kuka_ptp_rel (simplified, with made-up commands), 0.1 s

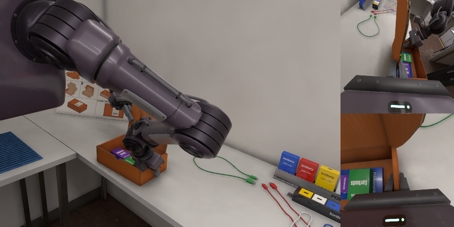R joints 44 48 -92 107 -20 -55 107, 442 -131 819, 52 3 -85, 3 -100 -2, 14. L joints 61 36 -77 66 -62 36 32, 515 69 945, -17 -81 -55, -97 4 24, 5. Torso joints 821. Base. Camera -207 -679 1387, 74 57 -37, 63 -77 8

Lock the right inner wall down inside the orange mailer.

R: PTP_REL {A1 0.52, A2 -0.14, A3 -1.38, A4 -0.01, A5 2.63, A6 -0.22, A7 -1.26}
L: GRIP(0.0)
